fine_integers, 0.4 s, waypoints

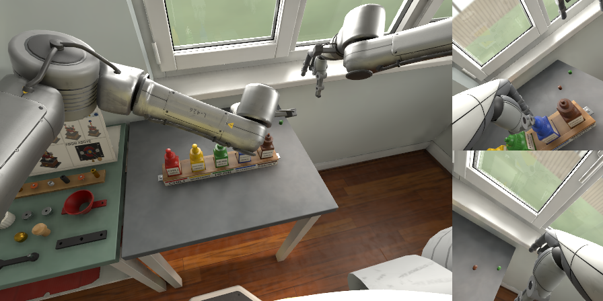R 661 -417 244, 0 0 -100, 99 -10 0, 67, tips 9 -6 134, 16 108 135, 7 47 81, -11 43 71. L 573 -183 153, 1 -1 -100, -100 0 -1, 0, tips 18 -45 134, 18 -56 135, 7 -48 70, -11 -46 62. Base. Head -13 51. Camera 123 -18 657, 61 -14 -78, -23 -97 0
66095,-41658,24421,23337,21016,64,6675,942,-563,13360,1633,10802,13518,661,4663,8067,-1056,4311,7135,57264,-18333,15302,22204,-22220,132,0,1767,-4508,13382,1800,-5555,13498,659,-4815,7029,-1080,-4562,6234,0,0,0,-2285,8904

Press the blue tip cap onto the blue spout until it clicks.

70319,-40482,16922,22733,21715,34,4359,1251,1122,13391,1634,9104,13540,682,4689,8077,-1058,4339,7061,57795,-16498,16536,22218,-22213,-7,0,1975,-6501,12370,2211,-3687,12441,660,-4830,7136,-1079,-4512,6489,-1,3,1,-2281,8904
